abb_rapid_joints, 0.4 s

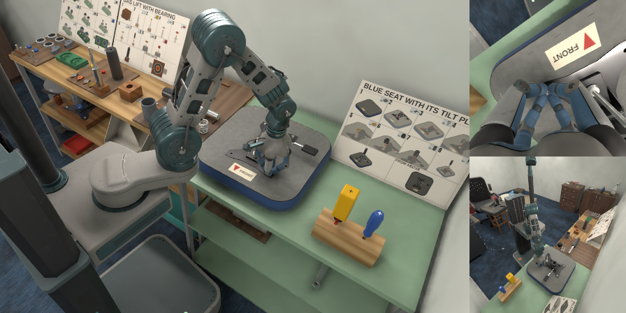R joints 30 -6 19 130 0 32 -48, 474 -207 86, -1 0 -100, 91 40 -1, 7, tips 0 -13 158, 13 0 157, 0 13 158, -13 0 157. Torso joints 585. Base. Camera -169 -617 921, 52 46 -72, 68 -73 2
MoveAbsJ [30.4,-6.1,18.9,129.6,0.2,31.9,-48.3], vmax, fine, tool0;
g_MoveTo 7.2;
Set_thumb [0.0,-13.2,157.5];
Set_index [13.2,0.0,157.4];
Set_middle [0.0,13.1,157.6];
Set_ring [-13.4,0.0,157.4];
Set_torso [585.2];
Set_base [0.0,0.0,0.0];

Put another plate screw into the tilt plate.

MoveAbsJ [30.4,-6.1,19.1,129.6,0.2,31.7,-48.3], vmax, fine, tool0;
g_MoveTo 6.0;
Set_thumb [0.0,-12.2,157.5];
Set_index [12.2,0.0,157.4];
Set_middle [0.0,14.1,157.6];
Set_ring [-14.4,0.0,157.4];
Set_base [-0.2,0.0,0.0];
